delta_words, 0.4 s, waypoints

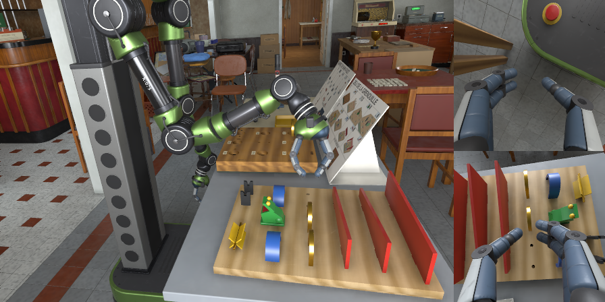R 193 393 726, -12 83 -54, -98 -1 21, 21, tips 0 -20 145, 12 18 147, -12 19 147. L -169 903 1411, 20 97 -15, -97 17 -18, 40, tips 0 29 146, 12 -28 147, -12 -28 147. Base. Camera 1284, -3 40 91, 100 7 0

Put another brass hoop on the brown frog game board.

R left 3 down 28 near 23 tipnear 1 open 1t500500500i500500500m500500500 L right 0 open 1t500500500i500500500m500500500 B500500500
